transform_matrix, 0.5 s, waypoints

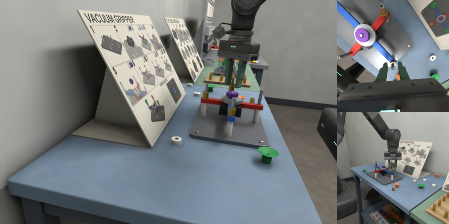R 451 -32 89, 0 0 -100, 84 -54 0, 28. Camera 426 703 257, 27 -89 -36, -95 -31 5
matrix: 0.544 0.839 -0.003 0.451 0.839 -0.544 0.003 -0.032 0.001 -0.004 -1.000 0.089; gripper: 0.028

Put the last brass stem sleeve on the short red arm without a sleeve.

matrix: 0.546 0.838 0.000 0.406 0.838 -0.546 0.000 -0.099 0.000 0.000 -1.000 0.082
